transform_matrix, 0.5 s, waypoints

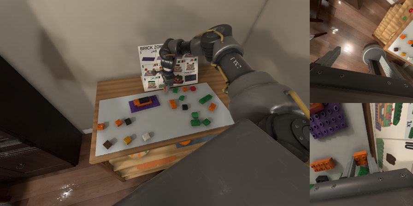R 609 -415 45, 0 0 -100, 96 -28 0, 31. L 495 404 375, 0 0 -100, 0 -100 0, 110. Base. Head -30 50. Camera 117 -39 618, 56 -32 -77, -50 -87 0
right matrix: 0.279 0.960 0.003 0.609 0.960 -0.279 -0.004 -0.415 -0.003 0.004 -1.000 0.045; gripper: 0.031
left matrix: 1.000 0.001 -0.001 0.495 0.001 -1.000 0.001 0.404 -0.001 -0.001 -1.000 0.375; gripper: 0.110
base: 0.000 0.000 0.000
head: -0.524 0.873

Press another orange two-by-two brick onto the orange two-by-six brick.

right matrix: 0.204 0.979 -0.001 0.583 0.979 -0.204 -0.003 -0.295 -0.003 0.000 -1.000 0.085; gripper: 0.000
left matrix: 1.000 0.001 0.000 0.495 0.001 -1.000 0.000 0.405 0.000 0.000 -1.000 0.375
